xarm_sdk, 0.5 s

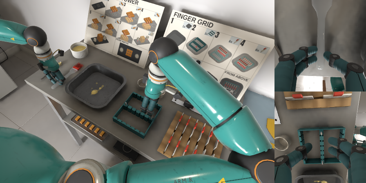R 400 -304 113, 0 1 -100, -97 24 0, 33, tips 0 -26 146, 12 24 147, -12 24 147. L 461 156 16, 0 0 -100, -25 -97 0, 12, tips 0 15 145, 12 -14 146, -12 -14 146. Camera 68 -328 594, 61 15 -78, 29 -96 4
right.set_servo_cartesian([399.5, -304.3, 112.8, -179.8, 0.4, -104.1])
right.set_gripper_position(220)
right.move_thumb(0.0, -25.7, 145.6)
right.move_index(11.5, 24.1, 146.7)
right.move_middle(-11.5, 24.1, 146.7)
left.set_servo_cartesian([460.5, 155.5, 16.2, 179.8, 0.1, -14.5])
left.set_gripper_position(81)
left.move_thumb(0.0, 15.3, 145.0)
left.move_index(11.5, -13.7, 146.1)
left.move_middle(-11.5, -13.8, 146.1)

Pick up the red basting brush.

right.set_servo_cartesian([399.8, -304.1, 112.8, -179.8, 0.4, -104.1])
right.set_gripper_position(223)
right.move_thumb(0.0, -25.6, 145.6)
right.move_index(11.5, 24.5, 146.8)
right.move_middle(-11.5, 24.5, 146.8)
left.set_servo_cartesian([445.9, 160.1, 15.1, 180.1, 0.4, -14.5])
left.set_gripper_position(4)
left.move_thumb(0.0, -14.1, 128.3)
left.move_index(11.5, 9.4, 134.9)
left.move_middle(-11.5, 9.4, 134.9)
